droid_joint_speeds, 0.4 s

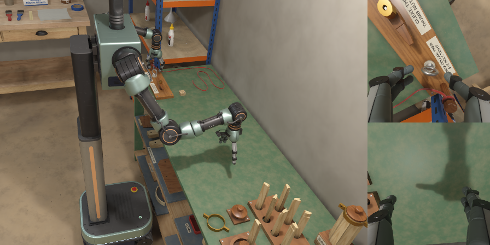R joints 25 20 86 20 -111 -92, 529 -365 142, 0 0 -100, 0 100 0, 126, tips 0 -75 146, 12 74 147, -12 74 147. L joints -18 68 92 67 -73 -30, 364 554 91, 0 1 -100, -85 53 0, 60, tips 0 39 145, 12 -38 147, -12 -39 147. Torso joints 884. Base. Camera -105 -1415 1246, 27 73 -62, 96 -28 9

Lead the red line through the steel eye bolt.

[0.00, 0.00, 0.01, 0.00, 0.00, 0.00, 0.00, 0.000, 0.000, 0.000, 0.000, 0.000, 0.000, 0.000, 0.000, 0.000, 0.24, -0.14, 0.07, -0.14, -0.27, 0.06, 0.52, 0.000, 0.000, 0.000, 0.000, 0.000, 0.000, 0.000, 0.000, 0.000, 0.000, 0.000, 0.000, 0.000]
